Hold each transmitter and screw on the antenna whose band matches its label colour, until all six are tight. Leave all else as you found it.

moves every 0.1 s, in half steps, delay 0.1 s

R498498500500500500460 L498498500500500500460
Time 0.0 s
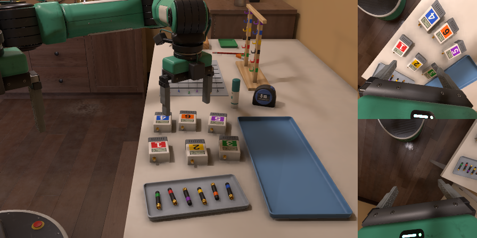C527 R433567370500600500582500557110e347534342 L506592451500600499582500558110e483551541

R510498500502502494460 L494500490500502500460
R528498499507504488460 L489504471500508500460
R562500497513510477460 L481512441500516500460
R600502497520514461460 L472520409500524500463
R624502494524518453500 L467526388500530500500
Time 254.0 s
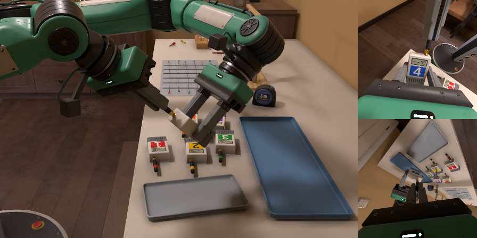C527 R493566398562571534428533561008e370551362 L504580401438571466452500588049e493543502

R496498502541546522500
hold
hold
R498498502
R498498502500500500510
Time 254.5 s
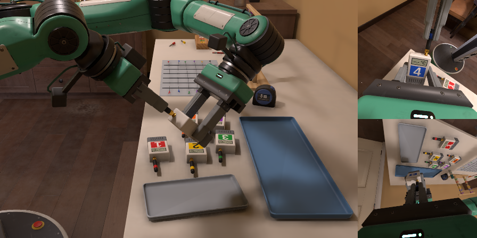C527 R493566398562571534453499588008e370551362 L504580401438571466452500588049e493543502

R498498502500500500508
R496498502496494496500
R496496500471464483500
R496496500441434467500
R496496502430420461500
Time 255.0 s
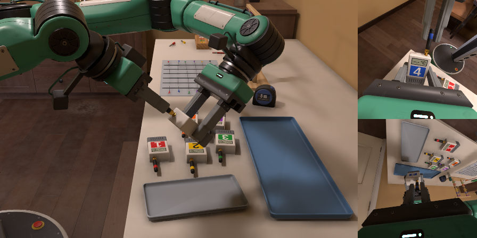C527 R493566398562571534443510582016e370551362 L504580401438570466452500588049e493543502

R496498500428418459500
R498498500428418459500
R498498500428418461500
R496496502426418461500
R496496502426418459500
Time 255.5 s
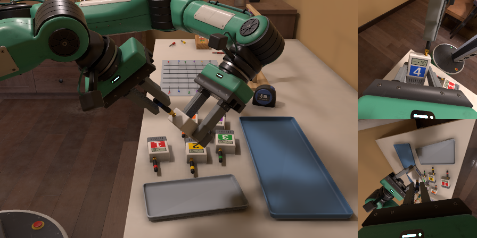C527 R493566398562571534426567495016e371551362 L504580401438570466452500588049e493543502

R496498500428418459500
R496498500428418461500e506514508
R496498500428418461500
R498498502428418461500
R498496502428416459500
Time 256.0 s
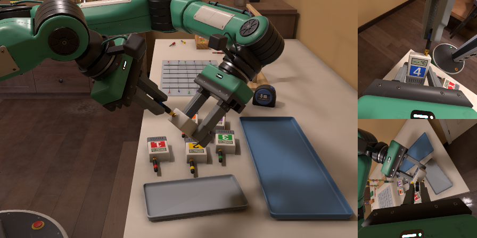C527 R493566398562571534492549413016e371553362 L504580401438570466452500588049e493544502

R496498502428416459500
R496498500428418459500
R496498500428418461500
R496498500428418461500
R496498502428418459500
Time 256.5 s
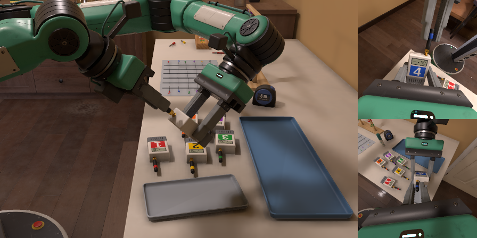C527 R493566398562571534567475430016e371553362 L504580401438570466452500588049e493543502

R496498502428418459500
R496498500428418461500
R496496500428418461500
R496496502428418459500
R496498502426418459500
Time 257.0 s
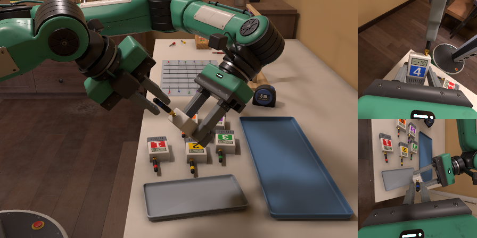C527 R493566398562571534566430526016e371553362 L504580401438570466452500588049e493543502

R498498500432424463484
R498496500459452478500
R496498502486484493500
R496498502498498498500
R496498502506506502500
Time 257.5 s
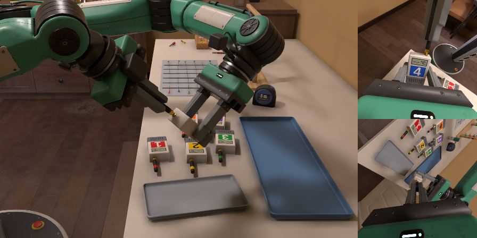C527 R493566398562571534519444581008e371552362 L504580401438570466452500588049e493543502

R496498500531536517500
R496498500559566533500
R496498502570578537500
R496498502572582539500
R496496502572582539500
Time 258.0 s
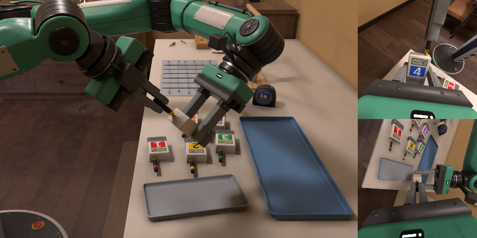C527 R493566398562571534559429539008e371552362 L504580401438571466452500588049e493543502

R496496502572582539500
R496498502574582539500
R496498500574582537500
R496498500574582537500e506512504
R496496502572582539500
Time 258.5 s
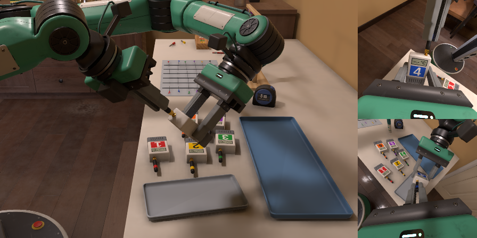C527 R493566398562571533572465440008e371551362 L504580401438571466452500588049e493543502

R496498502572582539500
R498498502574582537500
R496498500574582537500
R496496500572582539500
R496496502572582539500
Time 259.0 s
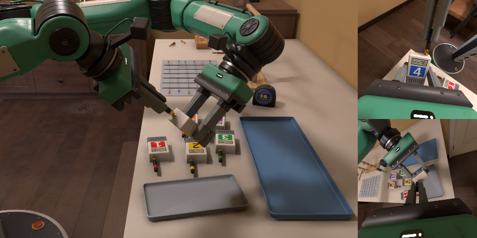C527 R493566398562571534503541409008e371552362 L504580401438571466452500588049e493543502

R496498502572582539500
R496498502572582539500
R496498502574582539500
R496496502574582539500
R496496502572582539500
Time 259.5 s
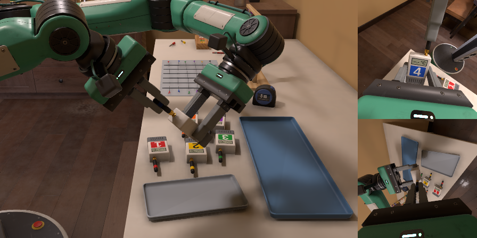C527 R493566398562571534431570481008e371552362 L504580401438571466452500588049e493543502

R496496502572582539500
R496498502574582537500
R496498502574582537500
R496496500568576537510
R496496502543546522508
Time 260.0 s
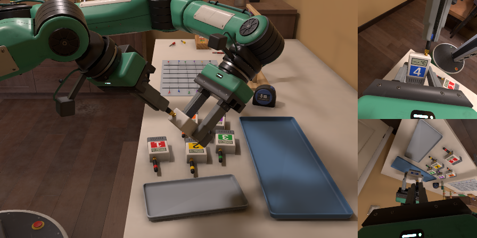C527 R493566399562571533437520575008e370551362 L504580401438571466452500588049e493543502

hold
R498498500502502500500
R498496500494494498500
R496498502469464483500
R496498502441434467500
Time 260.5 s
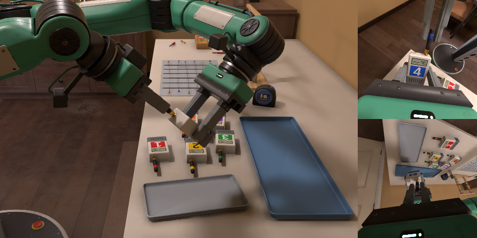C527 R493566399562571534452501587016e371551362 L504580401438570466452500588049e493543502

R496498500430420461500
R496496500428418461500
R496496500428418461500
R496496502428418459500
R496498502428418459500
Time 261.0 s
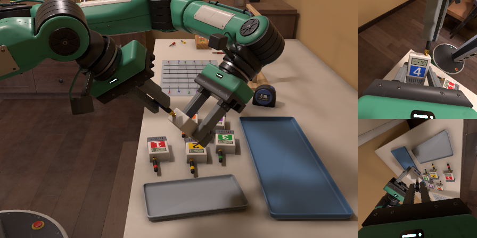C527 R493566398562571534422560516016e371551362 L504580401438570466452500588049e493543502

R498498500428418459500
R498498500426418459500
R496498500426418461500
R496498500428418461500
R496496502428418459500
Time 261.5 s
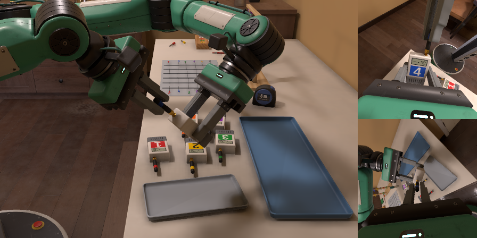C527 R493566398562571534475559423016e371551362 L504580401438570466452500588049e493543502

R496498502428418459500
R496498500428418461500
R496498500428418461500
R498496502428418459500
R498496502428418459500
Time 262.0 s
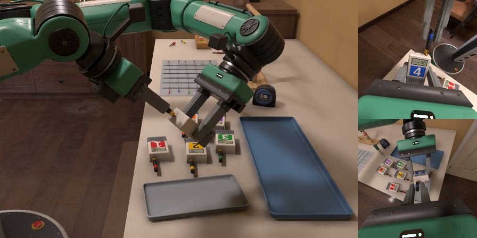C527 R493566399562571534556491418016e370552362 L504580401438570466452500588049e493543502

R496498500426418461500
R496498500426418461500
R496498502428418461500
R496498502428418461500
R496498500428416461500
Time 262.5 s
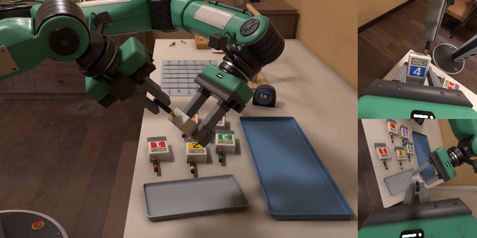C527 R493566399562571534574433505016e371552362 L504580401438570466452500588049e493543502

R496496500428416461500
R496496502434424463500
R496498502459454476500
R498498500484484491500
R498498500
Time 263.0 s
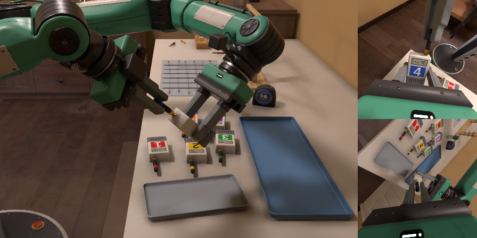C527 R493566399562571534521443580016e371552362 L504580401438570466452500588049e493543502

hold
hold
hold
R496498500500500500484
hold
hold
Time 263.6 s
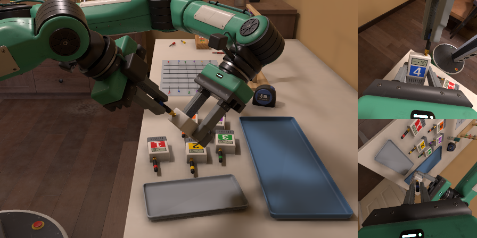C527 R493566399562571534519445581009e371552362 L504580401438570466452500588049e493543502

hold
R496496502518520509500e504510506
R496496502547552524500
R496498502566574535500
R496496502572582539500
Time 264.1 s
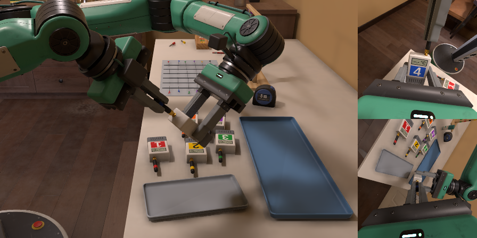C527 R493566399562571534546432558008e371553362 L504580401438571466452500588049e493543502

R496498502574582539500
R496498502574582539500
R496498500572582539500
R496496500572582539500
R496498502572582537500
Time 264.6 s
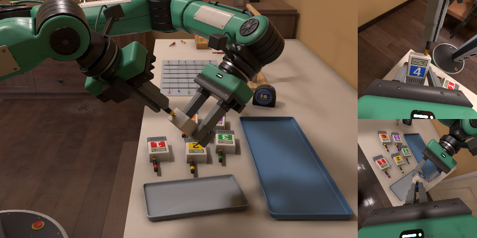C527 R493566399562571533577453458008e371552362 L504580401438571466452500588049e493543502

R496498502572582537500
R496496502574582539500
R496496500574582539500
R496496502572582539500
R496498502572582539500e504510506
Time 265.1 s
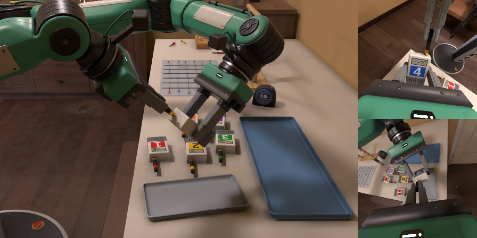C527 R493566399562571534521527406008e371551362 L504580401438571466452500588049e493543502

R496498502572582537500
R496498502574582539500
R496496500574582539500
R496496502572582539500
R496498502572582539500
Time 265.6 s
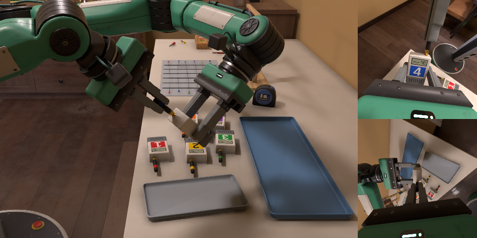C527 R493566399562571534441570461008e371552362 L504580401438571466452500588049e493543502

R496498502574582539500
R496496500574582539500
R496496502572582539500
R496496502572582539500
R496498502574582539500
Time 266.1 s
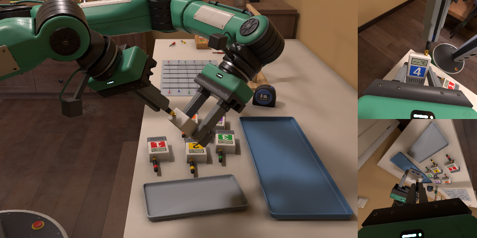C527 R493566399562571533428535560008e371551362 L504580401438571466452500588049e493543502

R496498500557562529510
R496496500527528513508
hold
R496498502500500500500
R496498502482482489500
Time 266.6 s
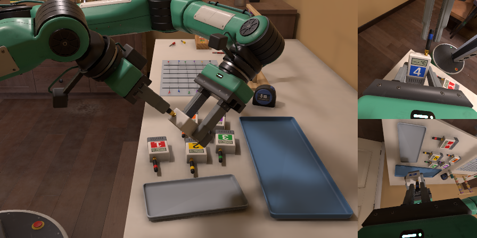C527 R493566398562571534453498588016e371551362 L504580401438570466452500588049e493543502

R498498500453448474500
R496498500434424463500
R496496502428418461500
R496496502428418461500
R498498502428418459500
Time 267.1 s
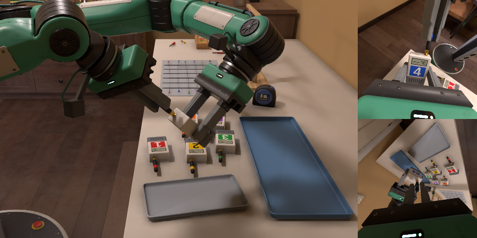C527 R493566399562571534422551536016e371551362 L504580401438570466452500588049e493543502

R498498500428418459500
R496498500426418459500
R496496502426418459500
R496498502428418461500
R496498500428418461500
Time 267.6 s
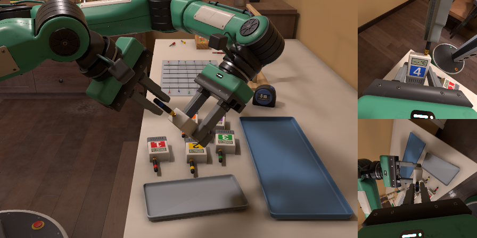C527 R493566399562571534459566437016e371552362 L504580401438570466452500588049e493543502

R496498500428418459500
R496496500428418459500
R496496500428418461500
R498498502428418461500
R498498502428418459500
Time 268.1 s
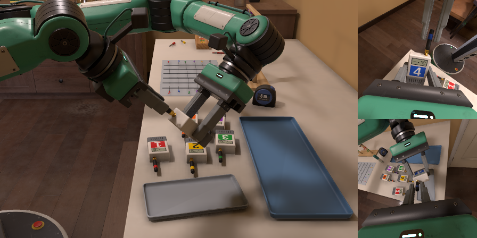C527 R493566398562571534542506410016e371552362 L504580401438570466452500588049e493543502

R496498502428418459500
R496498500428418461500
R496498500428418461500
R496496502428418459500
R496496502426418459500
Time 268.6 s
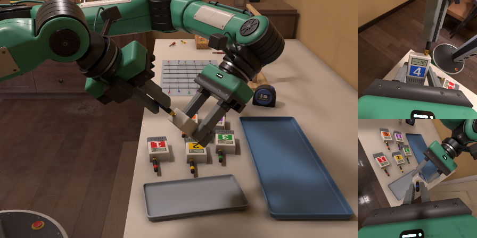C527 R493566399562571534578439484016e371552362 L504580401438570466452500588049e493543502

R496498500426418461500
R496498500428418461500
R498498500428418461500
R498498500443436469484
R496498502473470485500
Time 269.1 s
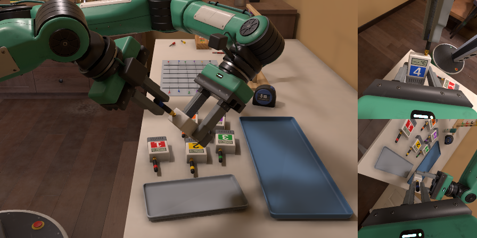C527 R493566398562571534527440575016e371552362 L504580401438570466452500588049e493543502

hold
hold
R496496500518518509500
R496496502547552526500
R496498502566574537500
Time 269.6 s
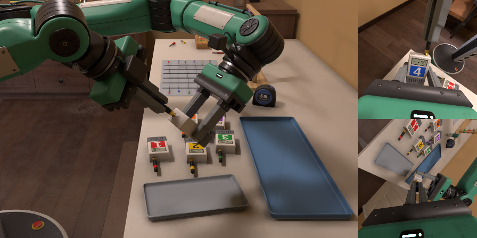C527 R493566398562571534531438572008e371552362 L504580401438571466452500588049e493543502

R496498502572580539500e504508506
R496498502574582539500
R496496502574582539500
R496496502572582539500
R496496502572582539500
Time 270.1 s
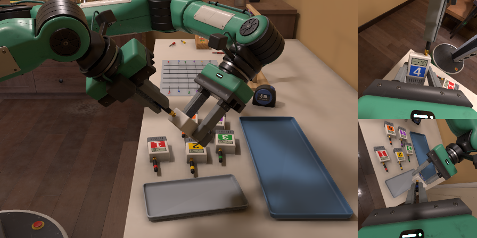C527 R493566399562571534578442478008e371552362 L504580401438571466452500588049e493543502

R496498502574582539500
R496498500574582537500
R496498500572582537500
R496496502572582539500e504508506
R496496502572582539500
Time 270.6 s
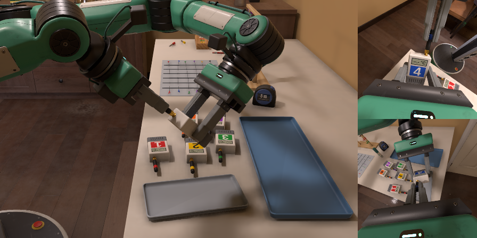C527 R493566398562571534537511408008e371552362 L504580401438571466452500588049e493543502

R496498502574582539500
R496498502574582539500
R496496500572582539500
R496496502572582539500
R496498502572582539500
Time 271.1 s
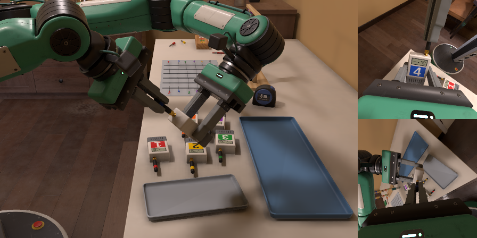C527 R493566399562571534454568442008e371552363 L504580401438571466452500588049e493543502

R496498502572582539500
R496498500574582539500
R496496500574582539500
R496496502572582539500
R496496502572582539500
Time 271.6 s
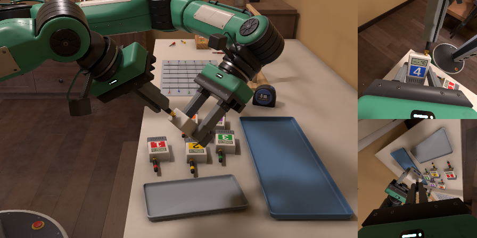C527 R493566399562571534423547543008e371552362 L504580401438571466452500588049e493543502

R496496502572582539500
R496498500557562529500
R496498500527530513500
hold
R496496502
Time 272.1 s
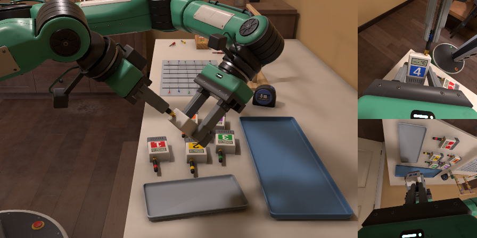C527 R493567399562571534453499588008e371551362 L504580401438571466452500588049e493543502

hold
R496496502500498498510
R496496502500498498508
hold
R496498500
R496498500484482491500 L496494500
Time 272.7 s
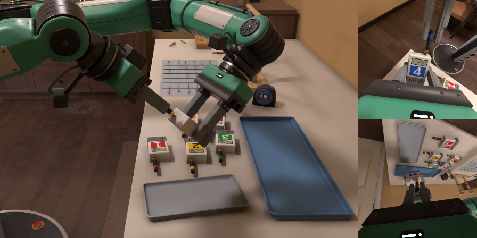C527 R493566399562571534453499588016e371551362 L504580401438570466452500588049e493543502

R496498500457450476500 L494492500
R498498502438430465500 L492492498
R498498502432424463500 L490492498
R496496502430422463500 L490490498
R496496500432422461500 L492488498
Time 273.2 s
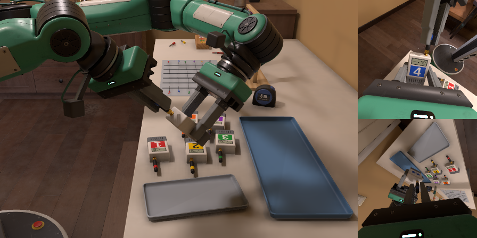C527 R494566399562571534422549540016e371551362 L503579401438570466452500588049e493543502

R496498500432422461500 L492490498
R496498500430422461500 L490490498
R496498502430422461500 L490490498
R496498502432422463500 L492492498
R498498500432422463500 L494494500
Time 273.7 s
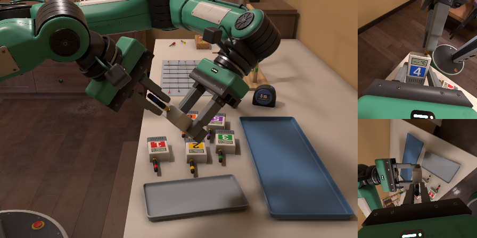C527 R493566399562571534453568444016e371552362 L502577400438570466452500588049e493542502

R498496500432422461500
R496496500430422461500
R496498500430422461500
R496498502432422463500 L496496500
R496498502432422463500
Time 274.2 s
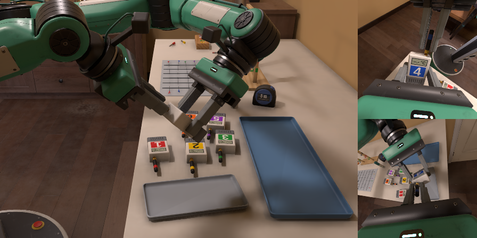C527 R493566399562571534532516407016e371552362 L501577400438570466452500588049e493542502

R496496502432420461500
R496498500432420461500
R496498500432422461500
R498498500430422461500
R498498500430422463500
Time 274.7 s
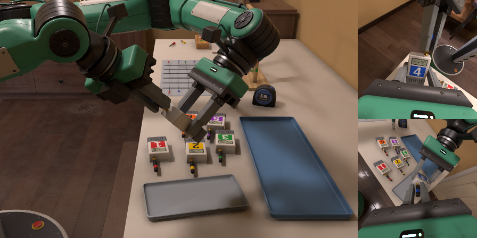C527 R493566399562570534578448466016e371552362 L501577400438570466452500588049e493542502

R496498502432422463500
R496496502432422461500
R496496500432422461500
R496498500430422463500
R496498502430422463500e506506508
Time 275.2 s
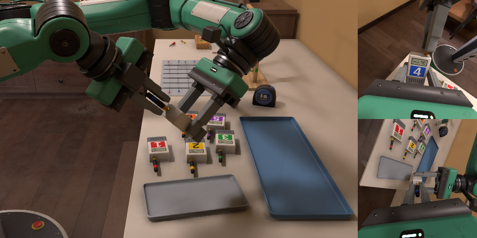C527 R493566398562571534543433560016e371552362 L501577400438570466452500588049e493542502

R496498502447440470484
R498498500475472485500
hold
R496498502500500500500
R496498502518518509500
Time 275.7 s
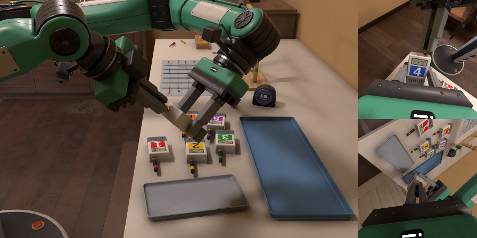C527 R493566399562571534506453588009e371552362 L501576400438571466452500588049e493542502

R498498502545550524500
R498498502564572535500
R496498502570580537500
R496498502570580537500
R496498500570578537500
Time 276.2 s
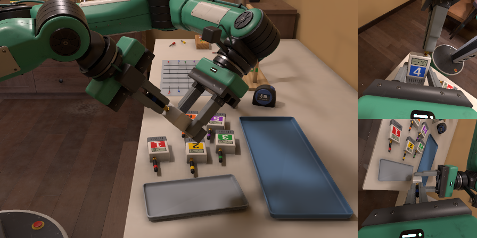C527 R493566399562571533561430537009e371552362 L501577400438571466452500588049e493542502

R498498500572580537500
R498498502572580539500
R496498502570580537500
R496498502570580537500
R496498502572578537500e508508506
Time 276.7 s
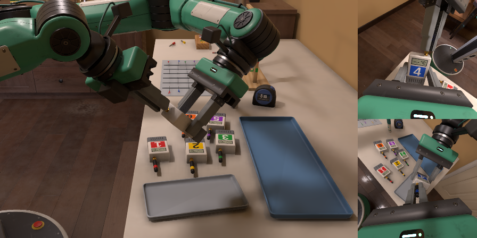C527 R493566399562571533572465440009e371552362 L501577400438571466452500588049e493542502

R498498502570578537500
R498498502570580537500
R496498502570580537500
R496498502570578537500
R496498502570580537500
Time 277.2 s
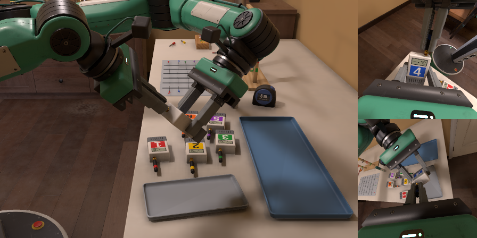C527 R494566399562571534507538408009e371552362 L501577400438571466452500588049e493542502

R496498502570580537500
R496498502570580537500
R498498502572580537500e504510506
R498498502572578537500
R498498502570578539500
